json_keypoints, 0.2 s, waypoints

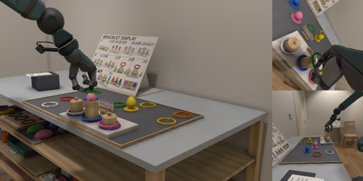R 457 120 917, 6 -29 -96, 75 64 -15, 0, tips 17 36 106, 19 53 108, 7 44 67. Base. Camera 551 -781 1135, 7 97 -23, 100 -7 0
{"arm": {"points": [450.3, 155.1, 1031.8, 449.7, 114.0, 918.6, 464.8, 126.8, 915.6], "thumb": [17.3, 36.1, 106.2], "index": [18.8, 53.4, 108.1], "middle": [6.6, 44.0, 67.0]}, "base": [0.0, 0.0, 0.000]}

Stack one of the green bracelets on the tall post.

{"arm": {"points": [458.3, 155.8, 1027.1, 448.5, 115.5, 914.0, 463.9, 127.6, 910.1], "thumb": [17.4, 38.4, 105.1], "index": [19.2, 50.5, 106.3], "middle": [6.5, 44.1, 67.2]}}
